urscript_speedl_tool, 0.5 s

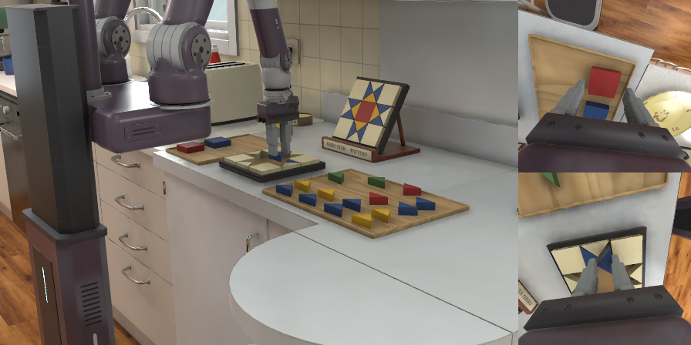R 34 433 1737, 0 100 0, -83 0 -56, 28. L -216 441 2003, 1 100 0, -60 0 80, 70. Base. Camera 499, -1 27 96, 100 4 0

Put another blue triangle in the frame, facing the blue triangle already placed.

speedl(in_tool([0.001, 0.002, 0.039, 0.00, 0.00, 0.02]), a=5) # right
rq_move(189) # right
speedl(in_tool([0.000, 0.000, 0.000, 0.00, 0.00, 0.00]), a=5) # left
rq_move(65) # left
set_base([0.000, 0.000, 0.000])
